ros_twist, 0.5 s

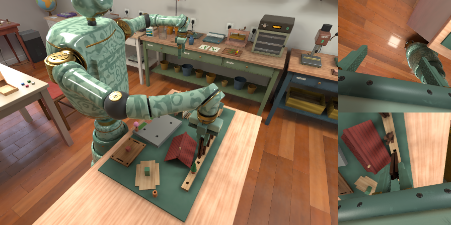R 622 -265 162, 0 0 -100, 97 -25 0, 16. L 378 481 193, 0 0 -100, 0 -100 0, 110. Base. Camera 619 -767 710, -19 74 -64, 97 26 1

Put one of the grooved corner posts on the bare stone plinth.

right_twist: {linear: {x: -0.184, y: 0.077, z: 0.066}, angular: {x: 0.01, y: 0.00, z: -0.07}}
right_gripper: {position: 0.000}
left_twist: {linear: {x: 0.000, y: 0.000, z: 0.000}, angular: {x: 0.00, y: 0.00, z: 0.00}}
left_gripper: {position: 0.110}
cmd_vel: {linear: {x: 0.000, y: 0.000}, angular: {z: 0.000}}
